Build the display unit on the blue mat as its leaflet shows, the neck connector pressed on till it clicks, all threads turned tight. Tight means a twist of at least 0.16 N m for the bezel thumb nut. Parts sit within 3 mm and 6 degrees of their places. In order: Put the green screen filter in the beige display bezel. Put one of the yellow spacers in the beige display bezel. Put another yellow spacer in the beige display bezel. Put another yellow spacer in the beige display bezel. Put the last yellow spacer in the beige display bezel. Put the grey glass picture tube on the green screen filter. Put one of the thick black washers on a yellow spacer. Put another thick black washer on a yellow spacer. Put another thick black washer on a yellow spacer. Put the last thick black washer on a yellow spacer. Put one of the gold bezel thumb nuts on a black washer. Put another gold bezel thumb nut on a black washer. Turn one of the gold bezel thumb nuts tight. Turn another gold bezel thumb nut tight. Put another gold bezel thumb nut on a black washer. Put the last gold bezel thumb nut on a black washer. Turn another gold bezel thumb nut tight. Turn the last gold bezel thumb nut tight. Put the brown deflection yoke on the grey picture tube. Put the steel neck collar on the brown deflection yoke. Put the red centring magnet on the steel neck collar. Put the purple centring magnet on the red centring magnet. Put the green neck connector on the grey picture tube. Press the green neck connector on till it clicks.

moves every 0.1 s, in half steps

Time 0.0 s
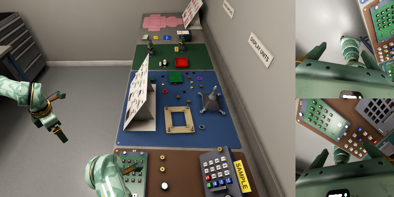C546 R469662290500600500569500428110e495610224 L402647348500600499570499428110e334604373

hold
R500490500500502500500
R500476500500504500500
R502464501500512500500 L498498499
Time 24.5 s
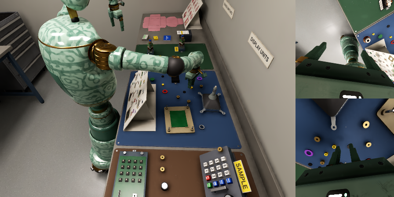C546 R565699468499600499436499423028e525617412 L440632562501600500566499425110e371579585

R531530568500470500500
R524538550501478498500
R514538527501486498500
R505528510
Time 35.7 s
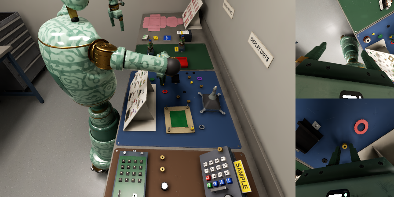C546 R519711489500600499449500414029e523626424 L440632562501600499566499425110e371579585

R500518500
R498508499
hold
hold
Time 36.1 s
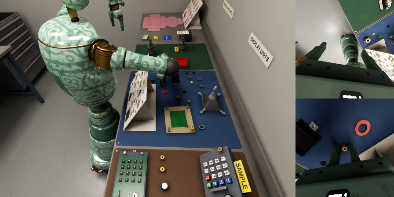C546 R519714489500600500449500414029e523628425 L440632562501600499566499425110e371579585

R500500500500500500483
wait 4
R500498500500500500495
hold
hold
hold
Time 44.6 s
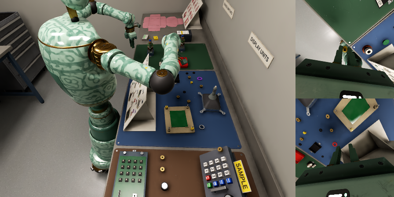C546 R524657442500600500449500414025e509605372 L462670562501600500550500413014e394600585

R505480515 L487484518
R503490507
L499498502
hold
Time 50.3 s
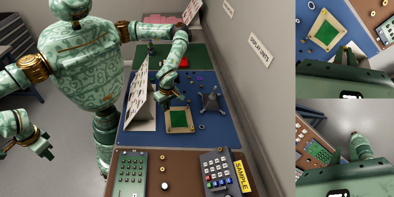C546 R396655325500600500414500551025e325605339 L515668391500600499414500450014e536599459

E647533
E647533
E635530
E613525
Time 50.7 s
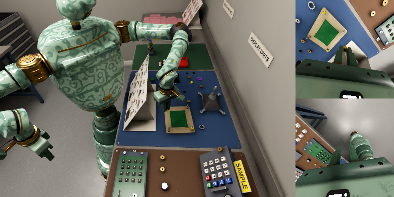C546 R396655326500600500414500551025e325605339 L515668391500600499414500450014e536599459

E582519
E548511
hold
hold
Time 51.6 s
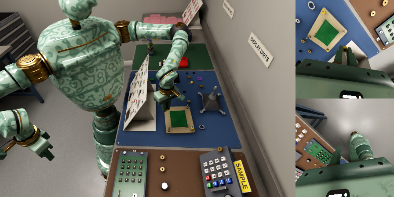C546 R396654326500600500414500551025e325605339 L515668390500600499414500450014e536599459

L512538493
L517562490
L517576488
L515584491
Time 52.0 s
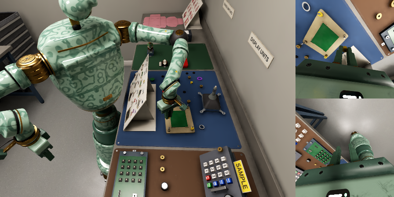C546 R396655325500600500414500551025e325605339 L519683388500600500414500450014e535607457

L510584494
L505572497
L502558499
L500538500
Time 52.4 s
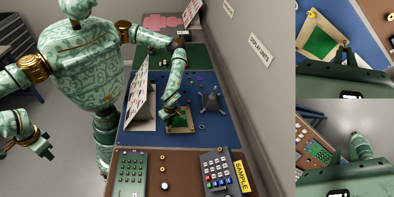C546 R396654325500600500414500551025e325605339 L520698387500600500414500450014e534617455

L500522500
L500510500
hold
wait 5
L500502500
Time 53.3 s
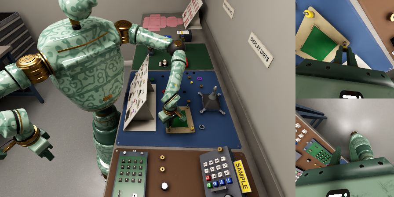C546 R396655325500600500414500551025e325605339 L520700387500600499414500450014e533619454

L502504500
L502506500
L500510500
L498512501
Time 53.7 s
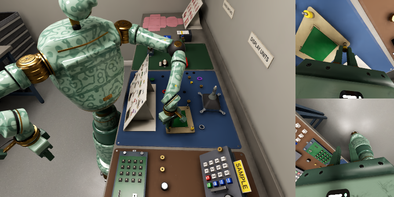C546 R396655325500600500414500551025e325605339 L520701387500600499414500450014e533620454

L500512502
L500510500
L500510500
L500510500
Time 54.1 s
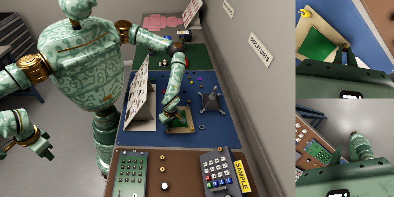C546 R396655325500600500414500551025e325605339 L520704387500600499414500450014e533621454

L500510500
L500510500
L500510502
L500510502
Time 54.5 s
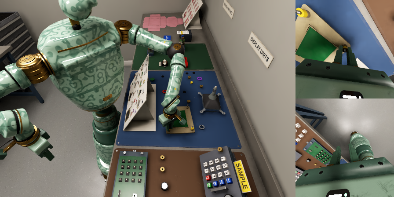C546 R396655325500600500414500551025e325605339 L520707387500600499414500450014e532623454

L500508500
hold
L500500502
hold
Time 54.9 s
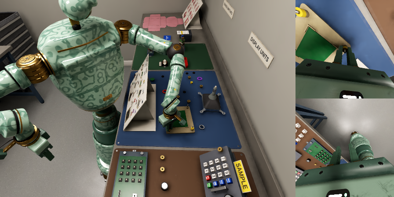C546 R396654326500600500414500551025e325605339 L520708387501600499414500450014e532623454

hold
L500500500
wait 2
L500500500500500500511
hold
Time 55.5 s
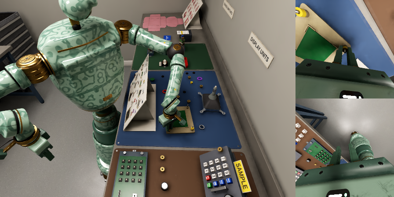C546 R396655326500600500414500551025e325605339 L520708387500600499414500450025e532623454

hold
hold
L500492500
L500474500
L504458509500498500500
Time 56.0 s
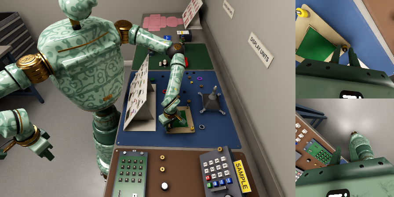C546 R396655325500600500414499551025e325605339 L520705387500600499414500450025e532622454

L514456534500494500500
L528464562500492502500
L540482582501490502500
L544496589502486500500
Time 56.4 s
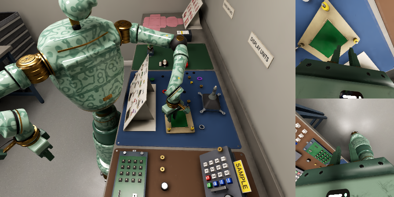C546 R396655325500600500414500551025e325605339 L525698397500600499416499446025e537617467

L544504591500486500500
L543508593500486500500
L543508593502486500500
L543508593502486500500
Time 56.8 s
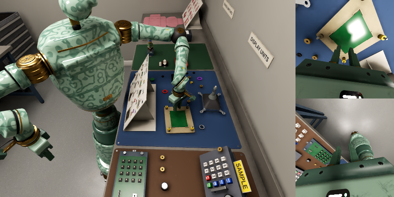C546 R396655326500600500414500551025e325605339 L536699419500600499423499436025e539616487

L544510591500486500500
L546510591500486500503
L544508591500488500500
L544508591502486500500
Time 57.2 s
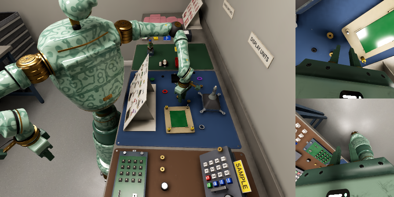C546 R396654326500600500414500551025e325605339 L546702439500600499430499428028e536614505

L544510591502486500500
L544510591500486500500
L544508591500486498500
L546508591500486498500
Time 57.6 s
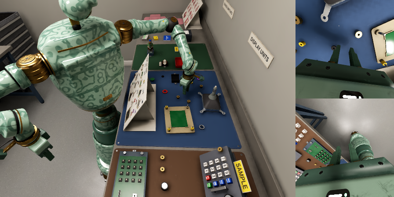C546 R396654326500600500414500551025e325605339 L556704460500600499438499421028e531612518

L544510591500486500500
L544508589500486500500
L544508589502486500500
L538508579502488500500
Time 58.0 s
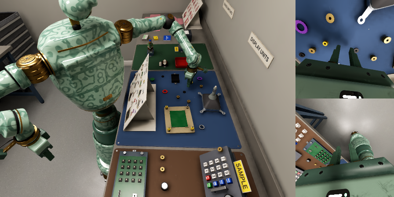C546 R396654326500600500414500551025e325605339 L565706477500600499446499416028e527611526

L531506565500492500500
L525504551500494500500
L516504535
L509502521
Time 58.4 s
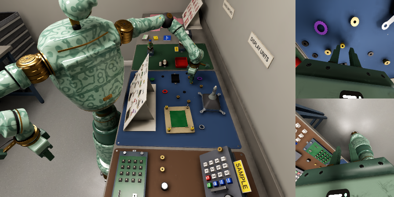C546 R396654326500600500414500551025e325605339 L572707491500600499451499413028e525610528

L504500509
hold
hold
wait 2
L500514498500502498500
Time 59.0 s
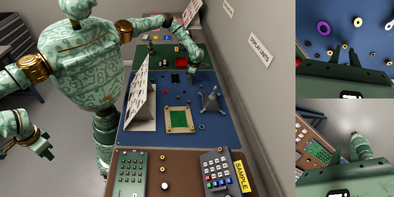C546 R396654326500600500414500551025e325605339 L573707492500600499451499413028e525610528

L500530498
L500528500
L500518500
L500508500
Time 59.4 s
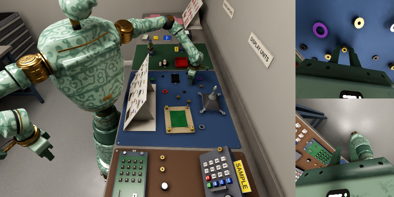C546 R396654326500600500414499551025e325605339 L573713492501600500451500413028e527612526

L500502502
hold
L500500500500500500483
hold
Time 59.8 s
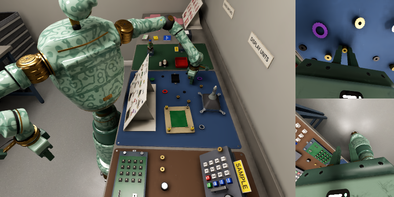C546 R396654326500600500414500551025e325605339 L573713492501600500451500413017e527612526

hold
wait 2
L498498501500500500495
L498498501500500500504
L500500500
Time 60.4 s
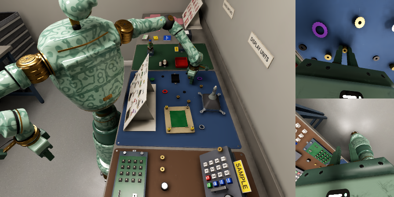C546 R396654326500600500414500551025e325605339 L573713492501600500451500413015e527612526

hold
hold
L499482496
L495464486
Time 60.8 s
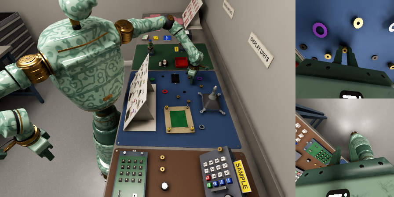C546 R396654326500600500414499551025e325605339 L573711491501600500451500413015e526612526

L489458462
L481462436
L476468420
L476472412
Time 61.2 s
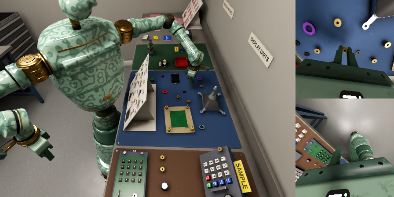C546 R396654326500600500414500551025e325605339 L569704479501600500451500413015e527611526

L473476409e523500464
L473480409e525498457
L475480409
L472482411
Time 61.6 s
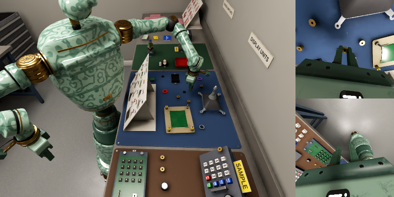C546 R396654326500600500414500551025e325604339 L562698457500600500451500413015e532611517

L473482409
L473484409
L474490411
L476496420
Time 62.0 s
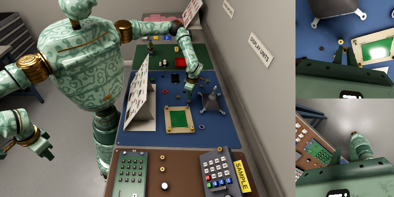C546 R396655326499600500414499551025e325604339 L556696437500600500451500413015e537612503

L480508438
L486518455
L493520478
L499516494e502500490
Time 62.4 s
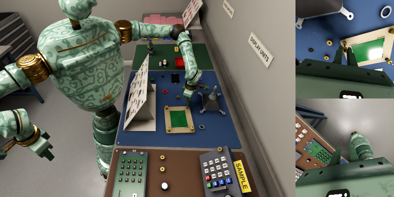C546 R396655325500600500414499551025e325604339 L554699429500600500451500413015e538615494

L500510500
hold
hold
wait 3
L500502502
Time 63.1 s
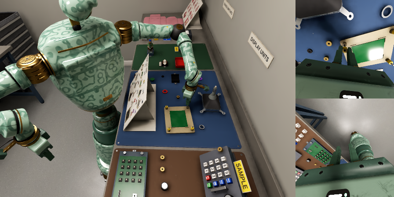C546 R396654326500600500414500551025e325605339 L554700429500600500451500413015e539615493

L500506502
L500510500
L500510500
L500510500
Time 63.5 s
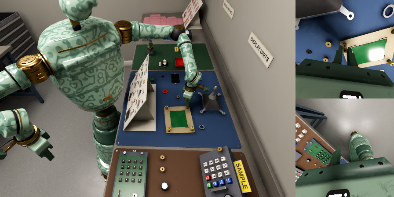C546 R396654326500600500414500551025e325605339 L554702429500600500451500413015e539615493

L500510500
L500510502
L500510502
L500510500
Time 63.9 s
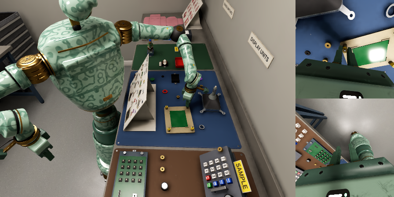C546 R396654326500600500414500551025e325605339 L554705429500600500451500413015e539617492

L500510500
L498510500
L498512500
L500510500
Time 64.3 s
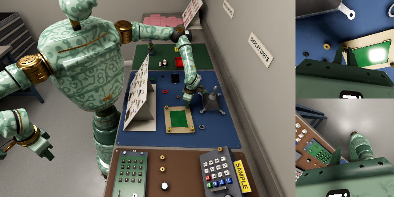C546 R396654326500600500414500551025e325605339 L554707429500600500451500413015e538618491

L500506502
hold
hold
L500500500500500500510
